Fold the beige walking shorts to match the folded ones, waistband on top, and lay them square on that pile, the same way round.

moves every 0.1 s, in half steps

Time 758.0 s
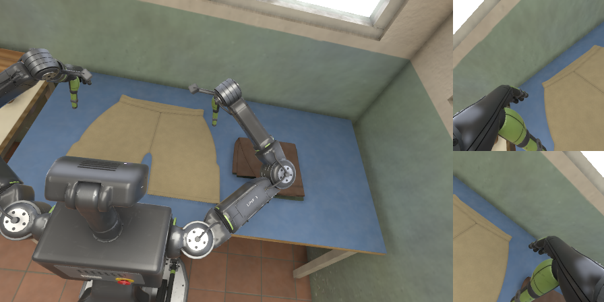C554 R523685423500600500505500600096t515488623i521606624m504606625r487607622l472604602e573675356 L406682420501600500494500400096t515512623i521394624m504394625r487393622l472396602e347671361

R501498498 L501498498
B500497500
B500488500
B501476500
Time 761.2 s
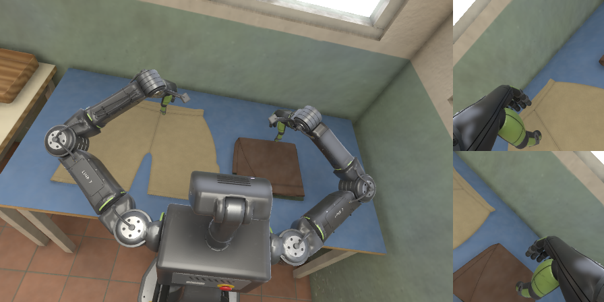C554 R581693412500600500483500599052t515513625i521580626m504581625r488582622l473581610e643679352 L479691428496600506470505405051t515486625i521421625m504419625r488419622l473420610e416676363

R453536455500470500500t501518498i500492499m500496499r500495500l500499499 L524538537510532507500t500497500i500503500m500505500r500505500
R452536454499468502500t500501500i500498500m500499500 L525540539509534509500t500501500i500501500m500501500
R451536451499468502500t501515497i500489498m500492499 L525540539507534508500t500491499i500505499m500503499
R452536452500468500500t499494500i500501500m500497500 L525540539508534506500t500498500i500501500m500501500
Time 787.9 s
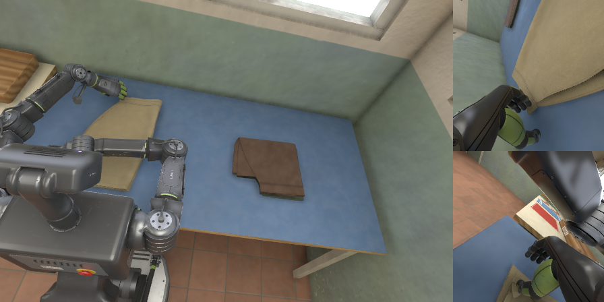C554 R381739373477597501403477502049t515515624i521578625m504579626r488579622l472581609e489709386 L412740478500587550400497505048t515485624i521422625m504422625r488422622l472419609e358703390

R492498498501500507500e499490502 L487498498
R498498499 L495498497501500503500
hold
hold
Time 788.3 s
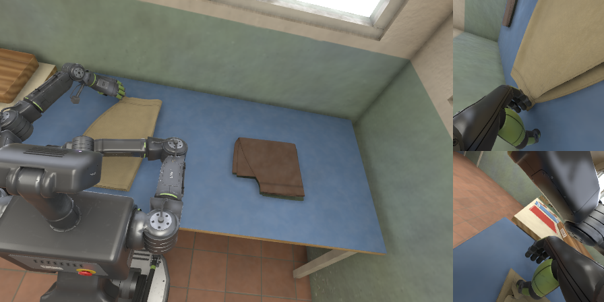C554 R379739373474597502403474502049t515515624i521578625m504579626r488579622l472581609e490708386 L410740478498586550400495505048t515485624i521422625m504422625r488422622l472419609e357702390

hold
R499500497 L501494498
R496502496499500502500 L501490498498498499500
R496502496 L499486497499496497500
R496502496501500503500e499492502 L499484497499496497500
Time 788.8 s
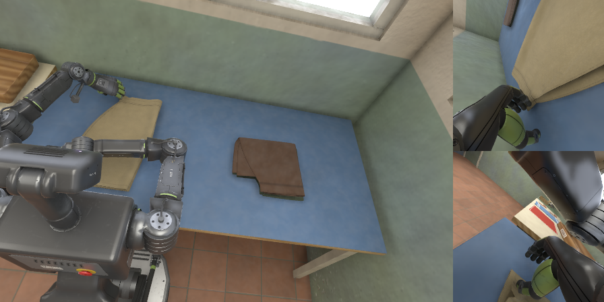C554 R379740373474597501404474502049t515515624i521578625m504579626r488579622l472581609e489709386 L410738478498587549400496504048t515485624i521422625m504422625r488422622l472419609e357702390

R493500496500500504500e496486503 L496482498498494499500
R491498496500500504500e495490502 L497480496498494499500
R489500495e493496501 L497480496496494498500
R487498494501500503500e491502500 L497480496496494498500
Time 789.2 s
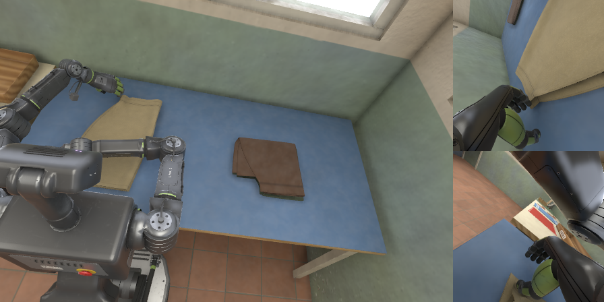C554 R376740373471596501404471502049t515515624i521578625m504579626r488579622l472581609e488707386 L409735477497588548400497500048t515485624i521422625m504422625r488422622l472419609e356700390

R489498495500500504500e492506498 L497480496496494498500
R489498495500500504500e492506498 L497480496496494498500
R489498495500500504500e491498500 L497478496498494499500
R491496496e495492502 L497480496498492499500
